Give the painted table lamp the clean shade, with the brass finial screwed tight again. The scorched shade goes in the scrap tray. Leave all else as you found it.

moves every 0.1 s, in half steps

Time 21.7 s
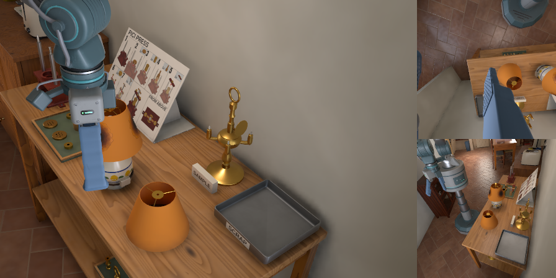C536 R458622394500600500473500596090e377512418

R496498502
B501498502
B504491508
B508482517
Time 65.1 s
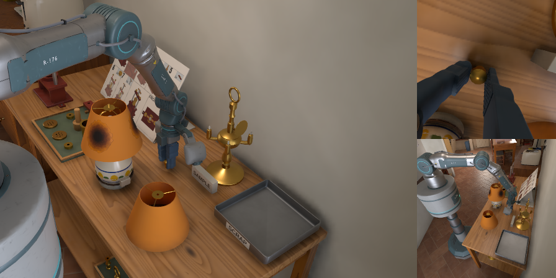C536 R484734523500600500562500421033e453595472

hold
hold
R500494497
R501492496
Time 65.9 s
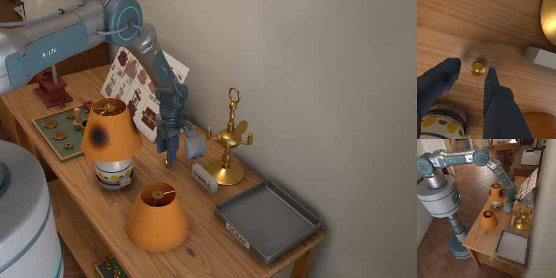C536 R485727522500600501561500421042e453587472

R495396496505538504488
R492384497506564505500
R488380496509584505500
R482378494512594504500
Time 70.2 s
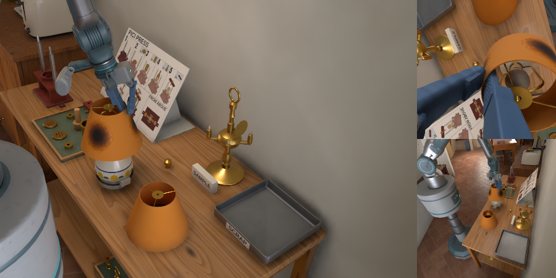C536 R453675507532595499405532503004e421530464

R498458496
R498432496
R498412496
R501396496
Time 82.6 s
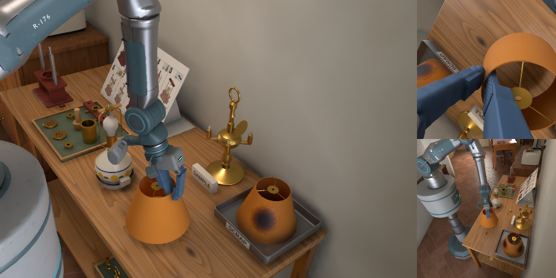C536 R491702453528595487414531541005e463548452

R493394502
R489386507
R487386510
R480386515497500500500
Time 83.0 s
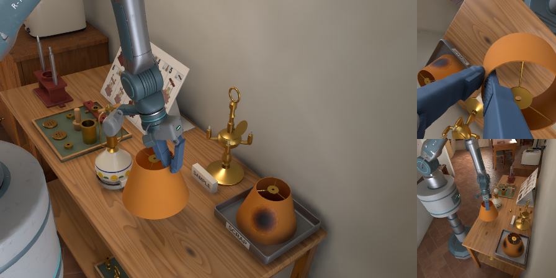C536 R489679456529595488414531541005e454529444

R478388521
R472392529499498502500
R469394536
R464398543
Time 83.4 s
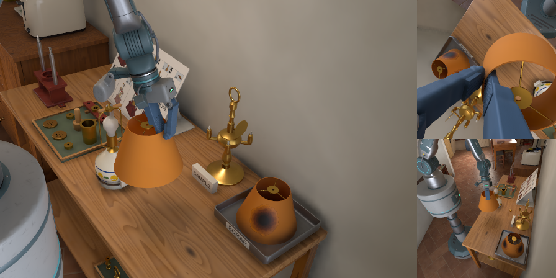C536 R484657462529595487414532540005e440513436

R459402549
R453412557
R446420565499498502500
R443430572
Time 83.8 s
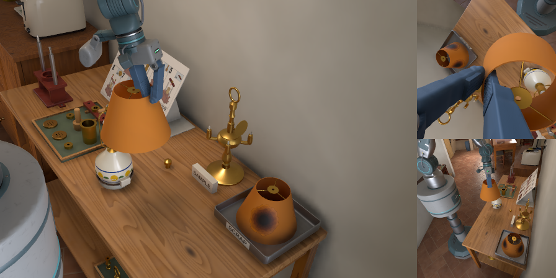C536 R474640474529595487413532539005e427505431

R438440578
R434454583502500501500
R433468585
R434486583
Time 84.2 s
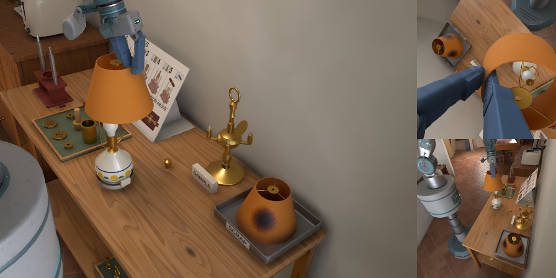C536 R461632491529595487413532539005e418504434

R439502577502498501500
R454512558
R471514536
R487508513
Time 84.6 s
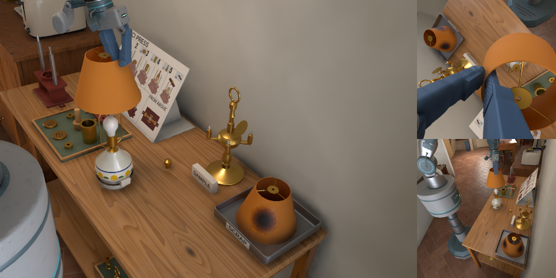C536 R452635502529595487413532538005e415508442

hold
R500498497
R500498497
hold
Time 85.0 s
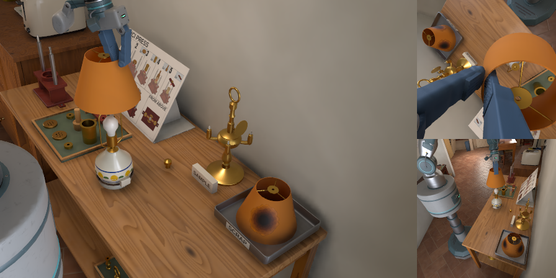C536 R452635502529595488413531538005e415508442

hold
R502498494
R503498492
hold
hold
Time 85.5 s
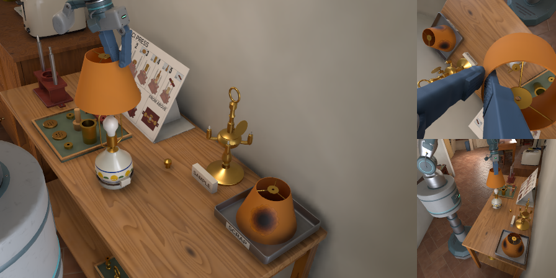C536 R453635502529595488413531538005e415508442

hold
R501508498
R501520498
R500542500
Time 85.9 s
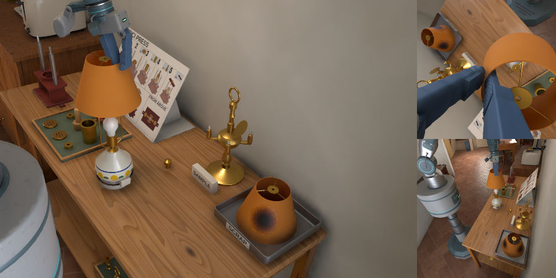C536 R453638502529595488413531538005e415509444

R500558500
R500572500502498501500
R500574500
R500570497
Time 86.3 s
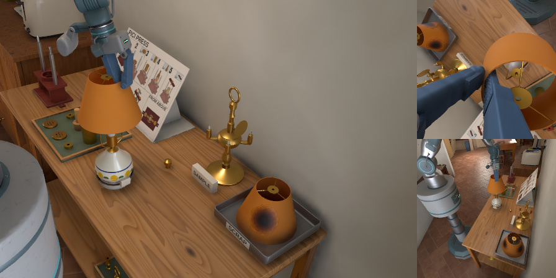C536 R453653503528595488413531538005e418516451

R501564496
R501550496
R500532497
R500514497
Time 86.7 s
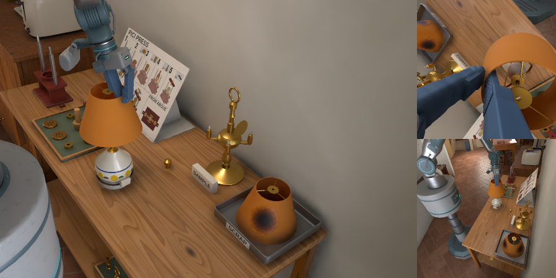C536 R453663503528595488413531538005e420522457

hold
hold
hold
R500502497
R500510497
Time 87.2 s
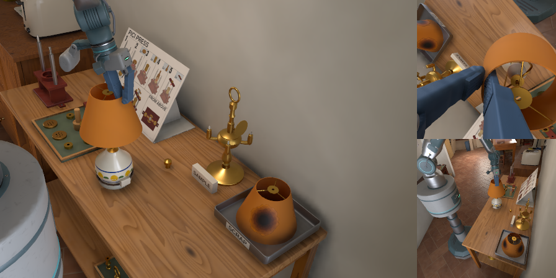C536 R453663503528595489413530538005e420523458

R500520497
R500528497
R500530497
R500528497
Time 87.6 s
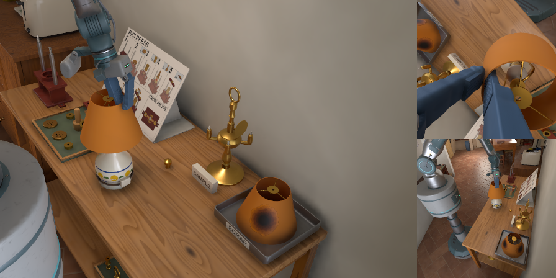C536 R453669503528595488413531538005e421526461

R500522497
R500516497
R501512496
R501510496
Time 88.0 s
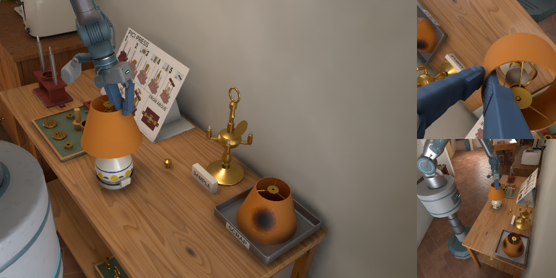C536 R453673503528595488413530538005e421529463

R500510497
R500510497
R500508497
R500504497
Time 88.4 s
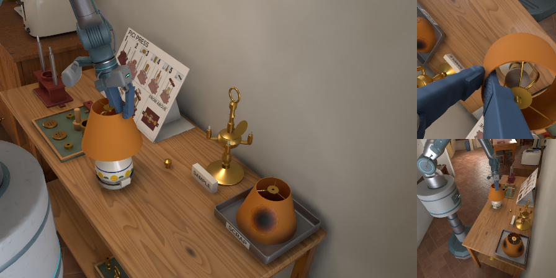C536 R453676503528595488413530538005e422531464

hold
hold
R501500496500502500524
hold
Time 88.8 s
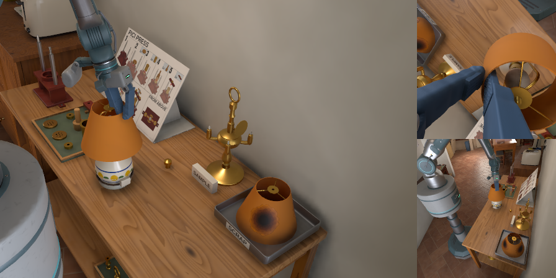C536 R453676503528595488413530538010e422531464

hold
hold
R500496497
R498496499
R496492499
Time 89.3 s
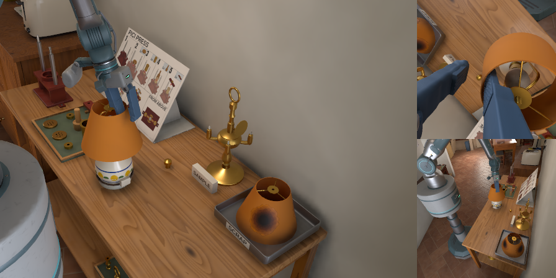C536 R452676503528595488413530539030e422531465

R492482501
R489468501
R483450502
R482436504500496500500
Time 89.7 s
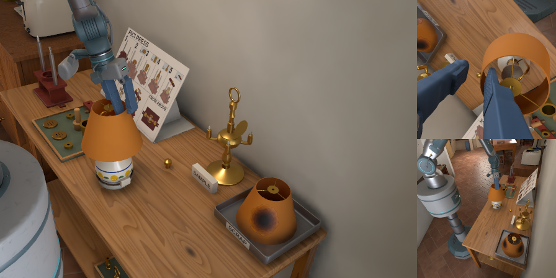C536 R450669504528595489413530538030e419527462

R487430510500488500500
R498432516500474503512
R520454526499448507500
R544484535500426510500
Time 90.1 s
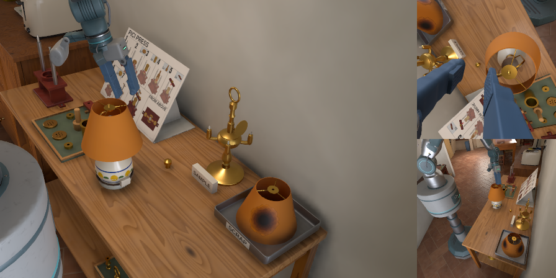C536 R451658508527596496405528514042e417520455

R564522535500414510500
R568548533499412512500
R563564524497414510500
R555568518498420509500
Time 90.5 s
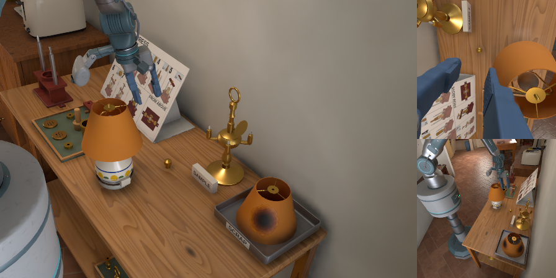C536 R463666515519598507410520462042e429526458

R548570513497422508500
R545576510495422506500
R545582510495420506500
R544592509493414505500
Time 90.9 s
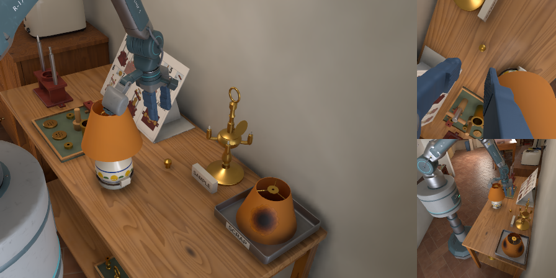C536 R472682518508599511442514420042e441540462

R544600509492406504500
R539608508490402503500
R536610506489402501500
R529608505490404497500
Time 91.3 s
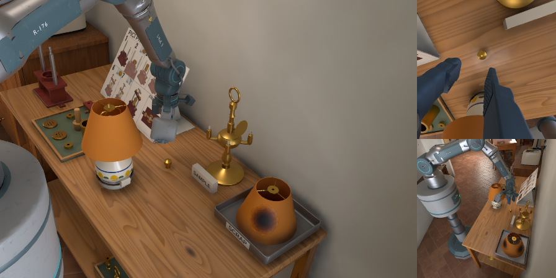C536 R482707520498600505514505401042e452563468

R525602504491410495500
R516580502494428495500
R510556500497450495500
R504526501500474497500
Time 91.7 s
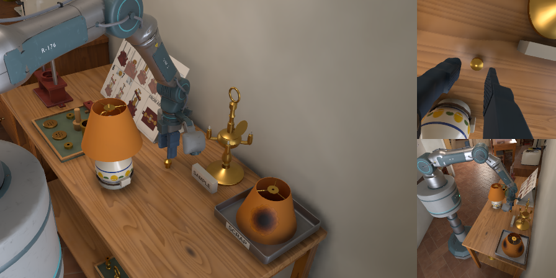C536 R485723521499600500557500418042e454582471

hold
hold
hold
R500498497501500498500
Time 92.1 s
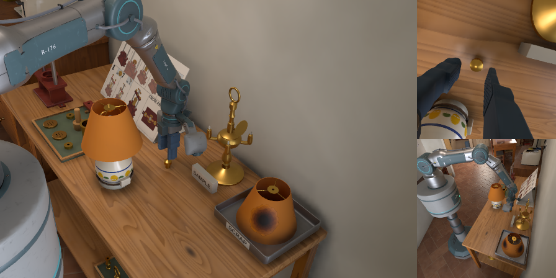C536 R485723521499600500558500418042e454583471

hold
R498502499
R498510499
R498522499
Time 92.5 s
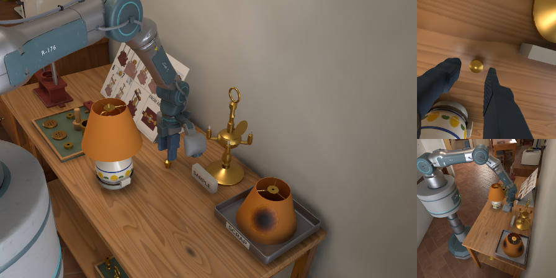C536 R485724521500600500558500418042e454584471

R498534499
R497538500
R497536500
R497526500
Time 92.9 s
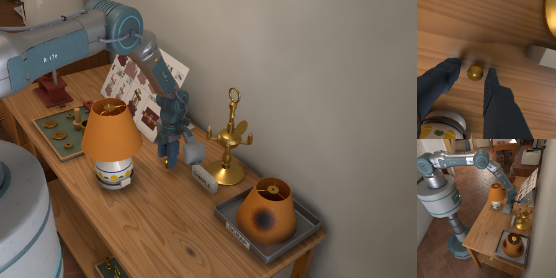C536 R485732522500600500558500418042e454592472

R496516502
R496506505
R496500502
R497498500
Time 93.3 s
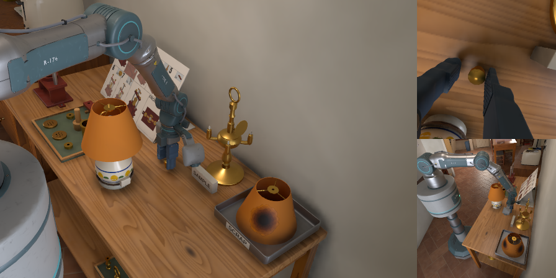C536 R484735523500600500558500418042e453595472

hold
R498496499500500500460
R498496499500500500460
R498496499500500500460
R500498497500500500470
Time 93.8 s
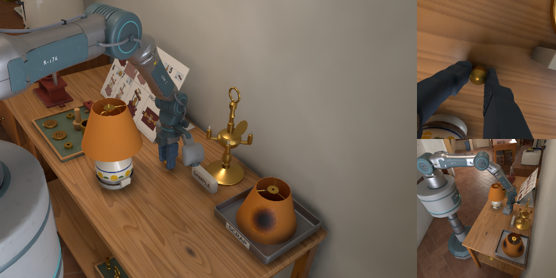C536 R484735523500600500558500418026e453595472

hold
hold
R500488497
R500476497
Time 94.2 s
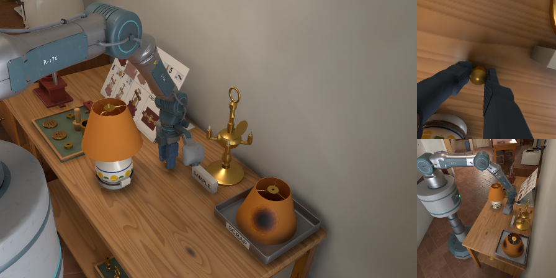C536 R484734523500600500558500418025e453594472

R498448499501496498500
R495422496500492500500
R491392495500490500500
R486380492499488502500
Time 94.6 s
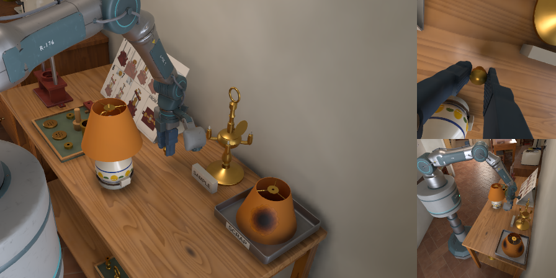C536 R483717522501600501562500422025e453580472

R479374491499486502500
R473374489497486500500
R466376486497486500500
R461378482499486502500
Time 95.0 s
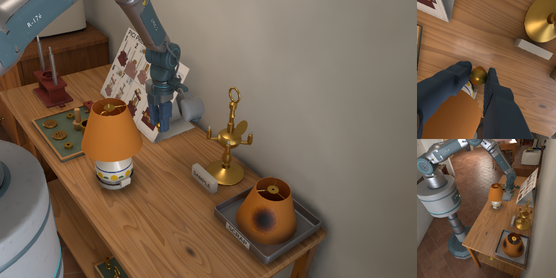C536 R477692520501600500570500428025e448556468

R455382480499486502500
R448386479499486502500
R439390474499486502500
R431394471499486502500
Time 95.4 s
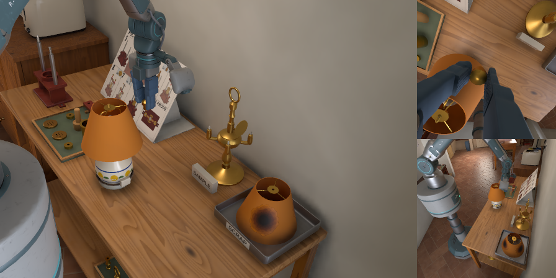C536 R467670516501600501576500435025e439535460

R425402469499486502500
R419412467497484500500
R415434466499486502500
R416458467499486502500
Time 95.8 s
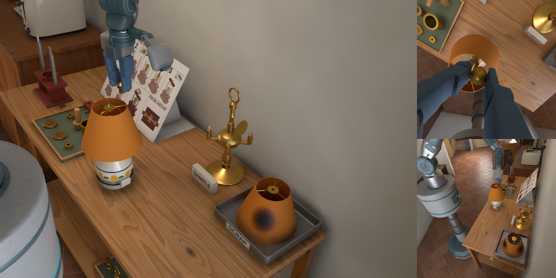C536 R453655510501600501582500443025e427519451

R435486472499490502500
R458502482499494502500
R480506490499496502500
R494500495499498502500
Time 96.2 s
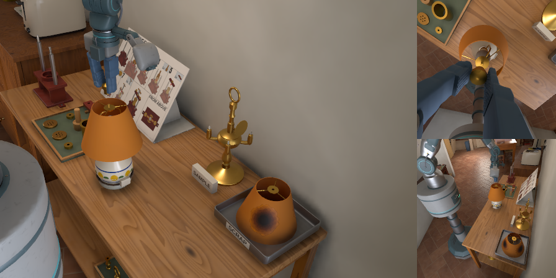C536 R443654507501600500585500447025e422516449

hold
hold
R501504496
R501512496
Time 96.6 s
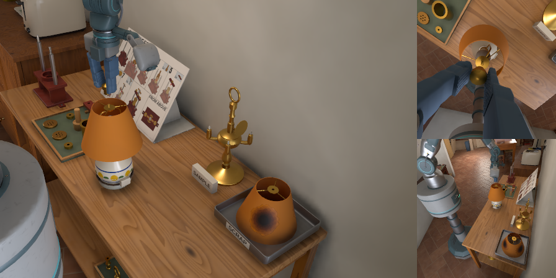C536 R443655506500600500585500447025e422516450

R504522495
R504528495
R502528497
R500524497
